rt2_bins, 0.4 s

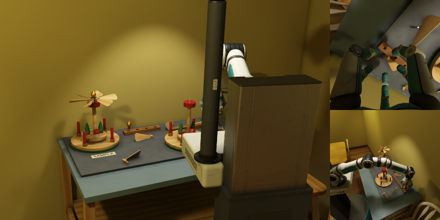R 761 -118 89, 0 0 -100, -2 100 0, 64, tips 0 -40 146, 38 -12 147, 24 33 146, -23 32 146, -37 -13 146. Base. Camera -1111 563 772, 92 -20 -33, -21 -98 2

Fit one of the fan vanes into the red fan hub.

0 126 131 115 127 126 119 166 128 131 128 125 129 128 126 125 128 130 125 128 131 129 128 128 128 128
